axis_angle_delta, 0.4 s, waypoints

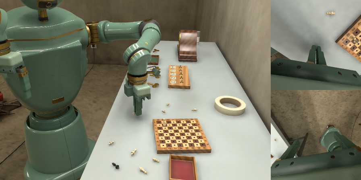R 486 -227 967, 0 0 -100, -77 -64 0, 110. L 621 147 825, 0 1 -100, 98 -22 0, 5. Camera 1190 -291 1283, -71 53 -46, 60 80 -1

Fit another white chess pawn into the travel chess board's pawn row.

right position: 0.1 0.0 0.0
left position: 6.0 5.1 3.9; rotation: 0.85 -0.26 -0.45 16.5; gripper: 0.0
